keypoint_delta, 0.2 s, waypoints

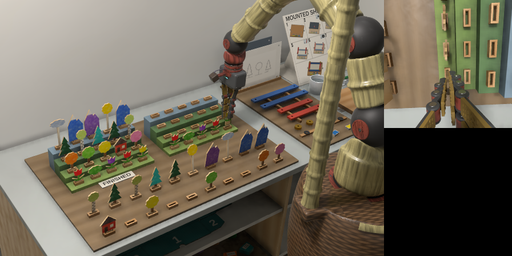R 174 1068 1746, -1 100 0, -58 0 82, 3. Base. Camera 1155, 2 55 84, 100 -4 0

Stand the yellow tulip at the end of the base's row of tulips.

R500505500498499503503499496 B500500500
